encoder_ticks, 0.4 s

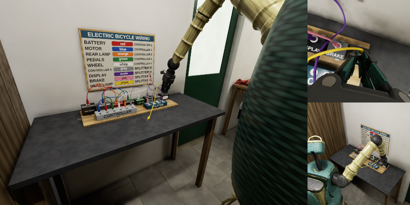R joints 138 29 -10 105 -62 -12 51, 750 -538 92, 35 -13 -93, -37 -93 0, 11. Torso joints 659. Base. Camera 194 379 408, 54 -75 -37, -80 -59 3
3624,2374,1935,3239,1345,1909,2631,11,659,0,0,2048

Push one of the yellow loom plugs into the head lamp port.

3606,2368,1935,3234,1346,1921,2636,6,659,0,0,2048
